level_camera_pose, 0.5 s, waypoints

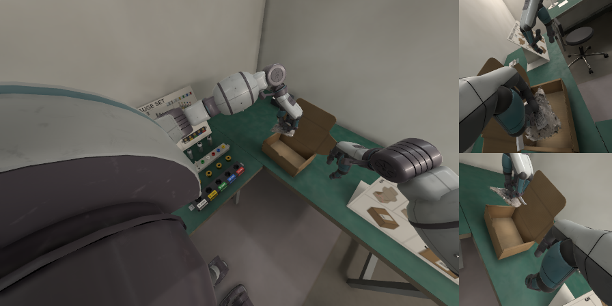R 401 512 316, 0 100 0, 21 0 98, 28, tips 21 24 154, 22 91 155, 8 55 93. L 267 520 542, 2 100 -1, -86 2 51, 0, tips 15 -60 131, 29 -59 136, 9 -56 78. Base. Camera 1513, 0 80 60, 100 0 0
R600628329500600500521500598028t500500500i500500500m500500500 L567630385502600499414502551000t500500500i500500500m500500500 B500500500

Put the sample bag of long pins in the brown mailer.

R600628329500600500521500598029t500499500i500501500 L585641375507599491434512575000t512485489i504517485m500500501
